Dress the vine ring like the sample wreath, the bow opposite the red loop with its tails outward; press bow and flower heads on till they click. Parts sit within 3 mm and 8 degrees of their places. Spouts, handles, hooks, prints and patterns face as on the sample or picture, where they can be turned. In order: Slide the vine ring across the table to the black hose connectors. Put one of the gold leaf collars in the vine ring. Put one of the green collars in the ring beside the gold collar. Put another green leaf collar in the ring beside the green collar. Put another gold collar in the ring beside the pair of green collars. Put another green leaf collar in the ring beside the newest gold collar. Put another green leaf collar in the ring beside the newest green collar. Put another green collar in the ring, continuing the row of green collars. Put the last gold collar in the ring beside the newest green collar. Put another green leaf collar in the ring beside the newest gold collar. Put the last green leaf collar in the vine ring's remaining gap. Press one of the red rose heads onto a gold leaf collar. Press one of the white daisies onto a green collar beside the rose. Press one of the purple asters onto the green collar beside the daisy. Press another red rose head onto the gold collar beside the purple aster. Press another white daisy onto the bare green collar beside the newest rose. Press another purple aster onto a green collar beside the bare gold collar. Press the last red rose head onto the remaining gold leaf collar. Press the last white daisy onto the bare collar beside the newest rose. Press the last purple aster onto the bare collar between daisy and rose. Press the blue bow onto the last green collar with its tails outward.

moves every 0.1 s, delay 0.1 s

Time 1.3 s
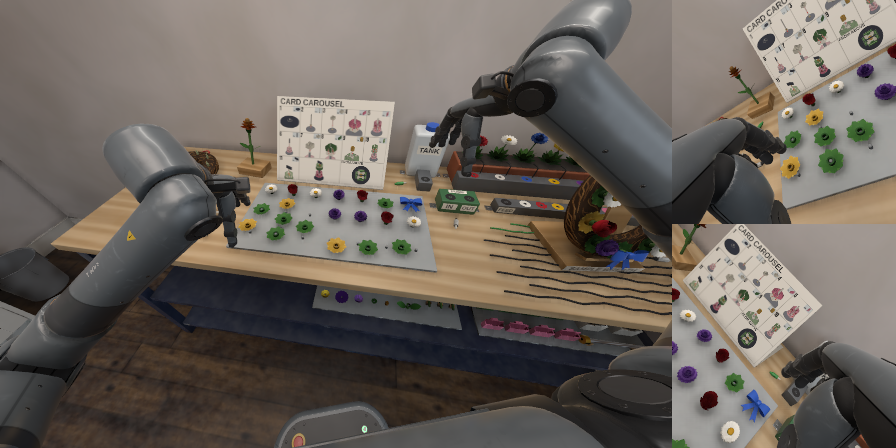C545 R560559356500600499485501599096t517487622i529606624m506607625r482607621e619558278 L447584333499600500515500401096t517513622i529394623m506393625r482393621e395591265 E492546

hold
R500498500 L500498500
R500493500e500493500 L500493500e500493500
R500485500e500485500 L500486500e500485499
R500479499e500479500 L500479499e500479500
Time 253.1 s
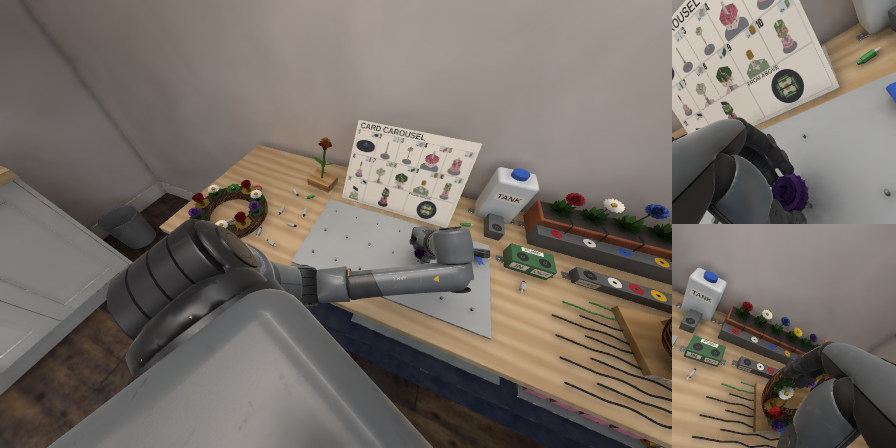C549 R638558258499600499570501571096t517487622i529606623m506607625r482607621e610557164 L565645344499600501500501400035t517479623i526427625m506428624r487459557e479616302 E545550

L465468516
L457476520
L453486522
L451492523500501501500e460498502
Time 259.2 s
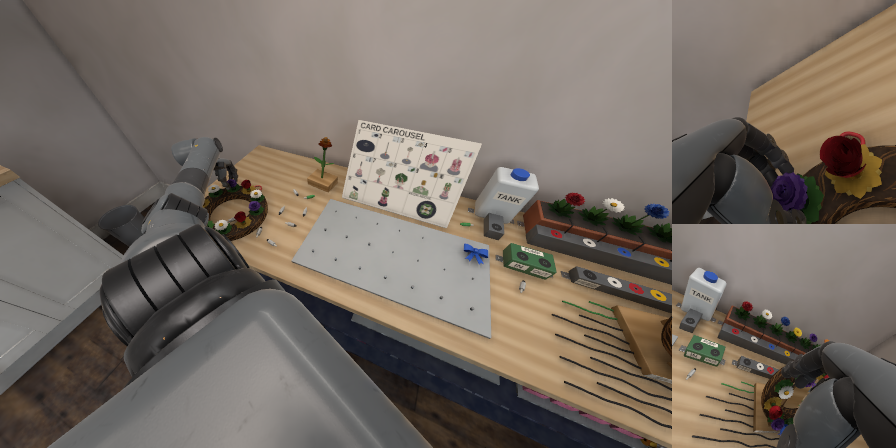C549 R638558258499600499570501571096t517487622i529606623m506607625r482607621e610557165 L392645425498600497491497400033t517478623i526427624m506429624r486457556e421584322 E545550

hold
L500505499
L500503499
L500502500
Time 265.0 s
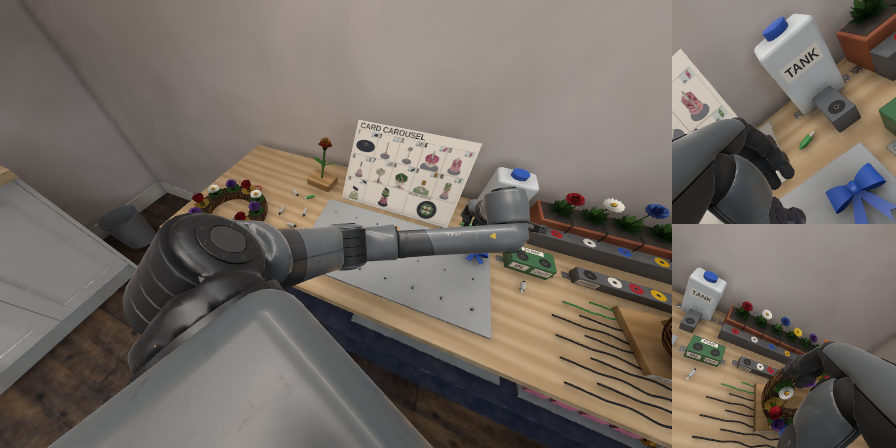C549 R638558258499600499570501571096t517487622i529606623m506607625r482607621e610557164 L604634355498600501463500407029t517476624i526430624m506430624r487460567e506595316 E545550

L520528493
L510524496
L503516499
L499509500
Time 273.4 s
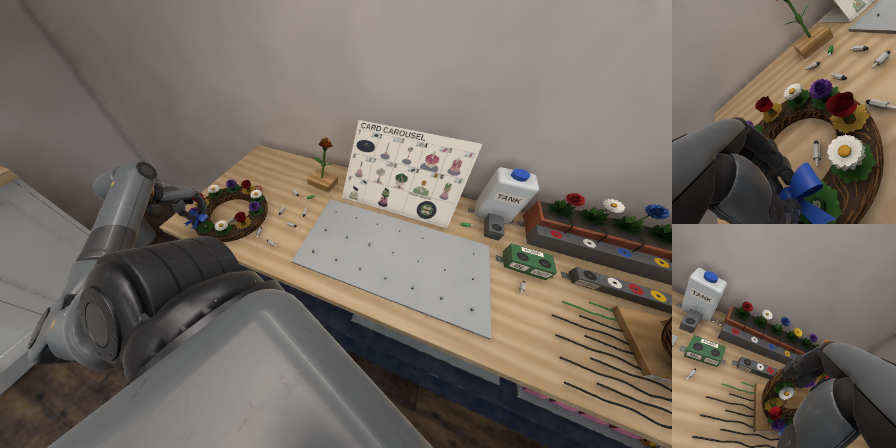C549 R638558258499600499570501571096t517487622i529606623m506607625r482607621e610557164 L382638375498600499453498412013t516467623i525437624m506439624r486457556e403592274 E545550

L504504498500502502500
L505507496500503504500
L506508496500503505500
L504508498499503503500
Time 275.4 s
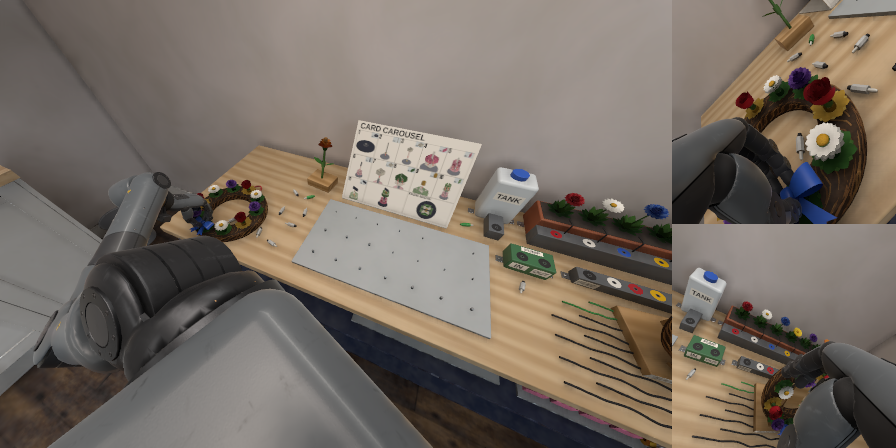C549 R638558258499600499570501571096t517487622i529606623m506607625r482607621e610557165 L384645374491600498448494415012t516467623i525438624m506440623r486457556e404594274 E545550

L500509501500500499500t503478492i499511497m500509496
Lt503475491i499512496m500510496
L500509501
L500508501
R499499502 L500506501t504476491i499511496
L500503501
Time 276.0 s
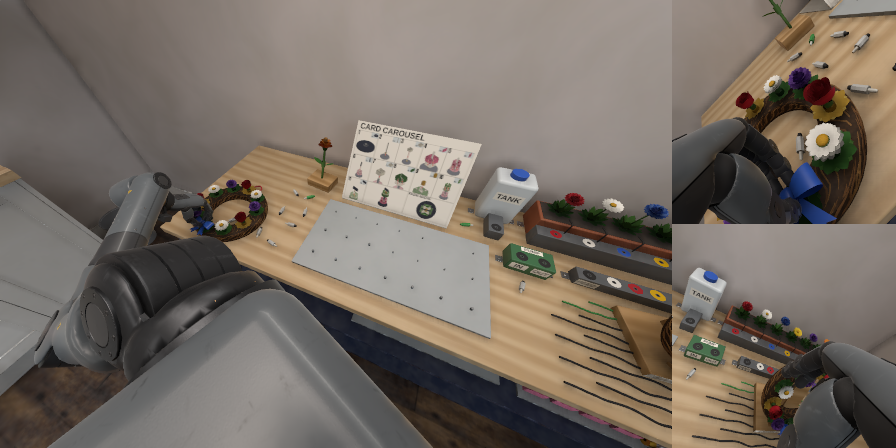C549 R638558258499600500570501571096t517487622i529606623m506607625r482607621e610557165 L384645374491600498448494415011t516467623i525439624m506440624r486457556e404594274 E545550

L500501501
L500500501t502482494i499508497m500507497
R500500501 L500499501t501494498i500503499m500502499
R500500501 L500499500t500501500i500499500m500499500
Lt500501500i500499500m500499500
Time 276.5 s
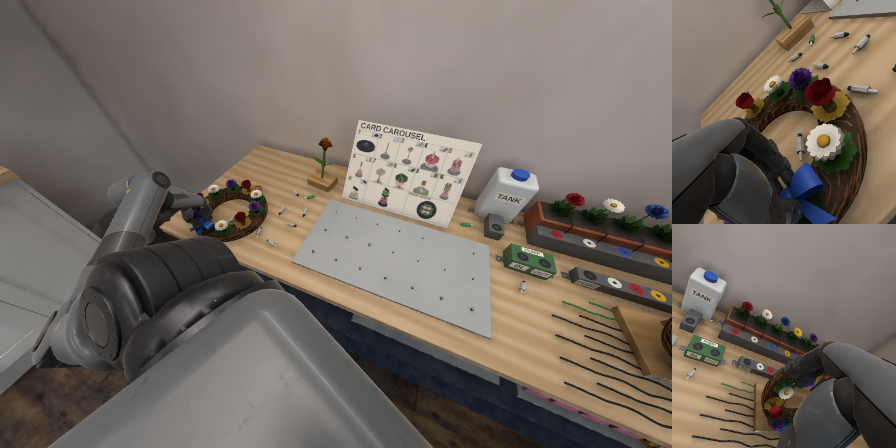C549 R639558258499600499570501571096t517487622i529606623m506607625r482607621e611557164 L384645373492600498448494415014t517469624i525437624m506439624r486457556e404593273 E545550

L500499500t500501500i500498500m500498500
Lt500502500i500498500m500498500
Lt500506500i501495500m500495500r500501502
Lm500495500r500501505
Lm500496500r500503506
L500499500t500501500r500502506
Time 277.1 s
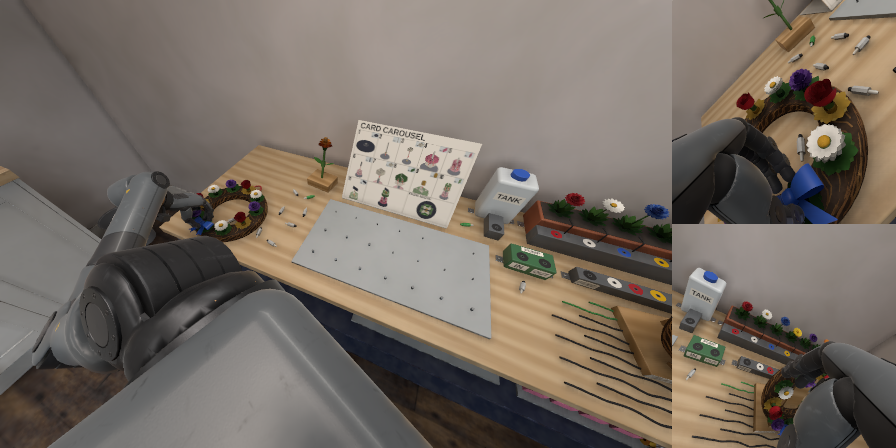C549 R638558258499600499570501571096t517487622i529606623m506607625r482607621e610557164 L384645373492600498448494415024t516474624i525433624m506434624r487458558e404593273 E545550

L500494500m500498500r500501505
L500488500500499500500t500502500i500498500m500497500r500500504
L500479499500496499500t500508500i501492500m500491500
L499470498500494499500t500513500i501487501m500487501
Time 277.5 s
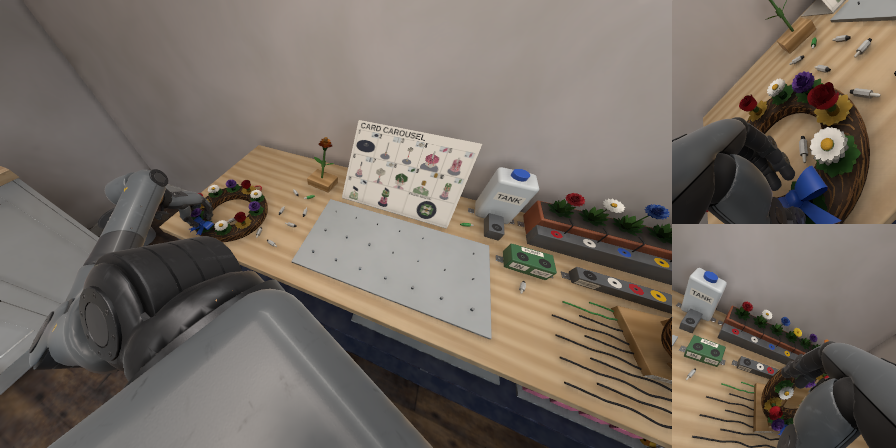C549 R638558258499600499570501571096t517487622i529606623m506607625r482607621e611557164 L384642373492600498449494414028t516476624i526431624m506431624r487460565e404593272 E545550

L498461497500490498500t500516500i502484500m500484500
L496457494501487498500t500514500i501486500m500486500
R500500500 L492459487501486498500
L489465481501487497500
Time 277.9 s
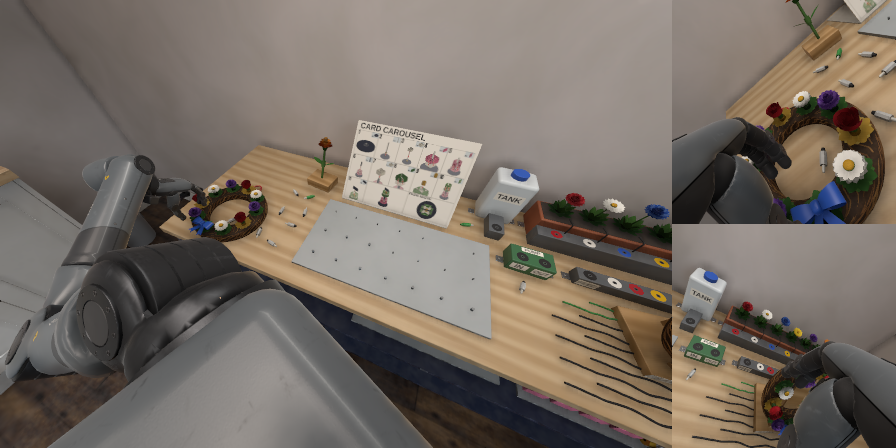C549 R638558258499600499570501571096t517487622i529606623m506607625r482607621e610557164 L383626372494600498462496408061t516492624i527414625m506414624r487460566e401590268 E545550

L485480476501489497500
L484495475500492498500
L488504481500494499500
L493506489
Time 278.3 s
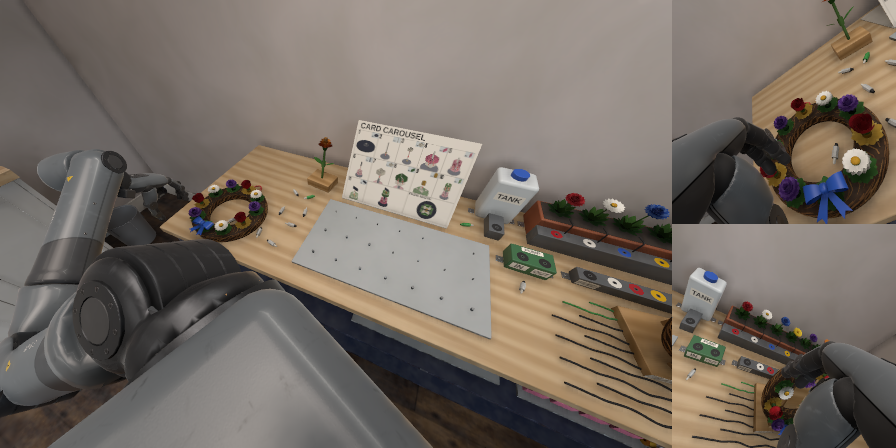C549 R638558258499600499570501571096t517487622i529606623m506607625r482607621e610557164 L378617363498600499478499403069t516496624i527410625m506410624r487460566e402588260 E545550

L497504495500499500500
hold
hold
hold
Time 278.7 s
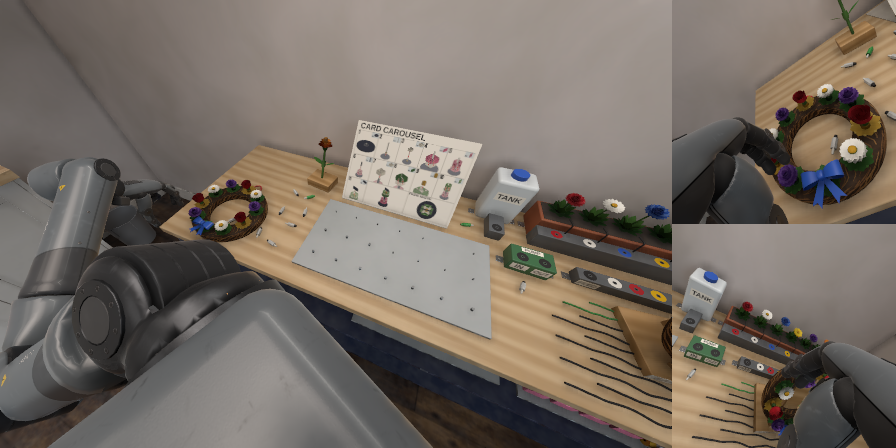C549 R638558258499600499570501571096t517487622i529606623m506607625r482607621e610557164 L376618359498600499480499402069t516496624i527410625m506410624r487460566e403589257 E545550

hold
hold
hold
hold
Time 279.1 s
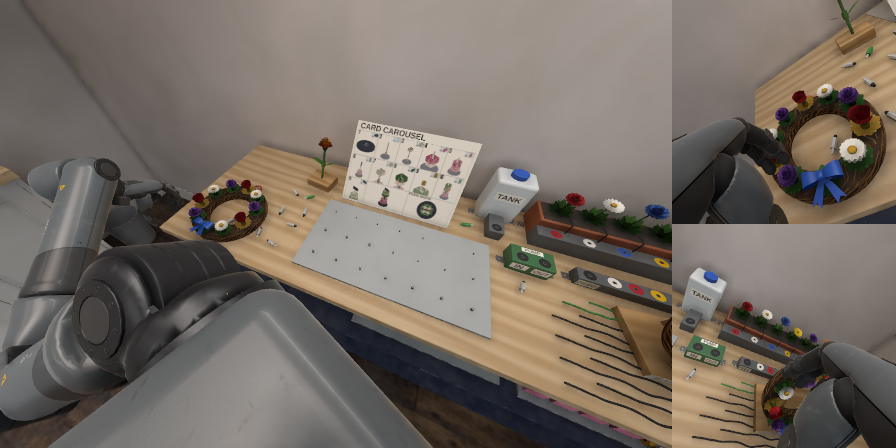C549 R638558258499600499570501571096t517487622i529606623m506607625r482607621e611557164 L376618360498600499480499402069t516496624i527410625m506410624r487460566e403589257 E545550

hold
hold
hold
hold
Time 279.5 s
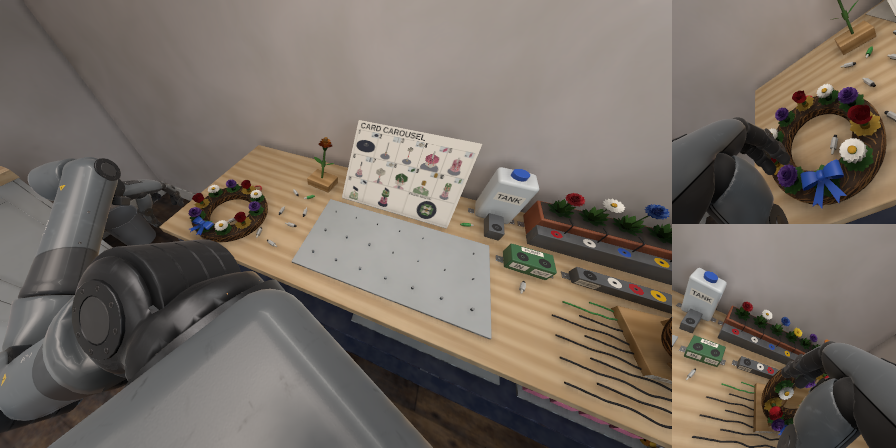C549 R638558258499600499570501571096t517487622i529606623m506607625r482607621e610557164 L376618360498600499480499402069t516496624i527410625m506410624r487460566e403589257 E545550

done
